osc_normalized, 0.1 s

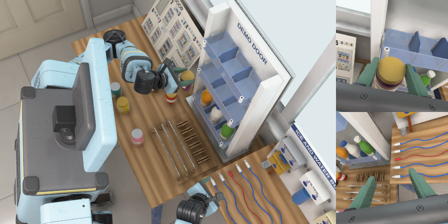R 533 -176 307, 58 47 -66, 47 -86 -21, 65. L 520 266 380, 87 25 -43, 27 -96 -1, 51. Base. Camera 253 -499 1712, 11 42 -90, 98 -18 4

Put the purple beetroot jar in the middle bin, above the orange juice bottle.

[0.000, 0.000, 0.000, 0.000, 0.000, 0.000, -0.18, 0.053, -0.015, 0.120, -0.010, -0.003, -0.011, 0.26, 0.000, 0.000, 0.000]
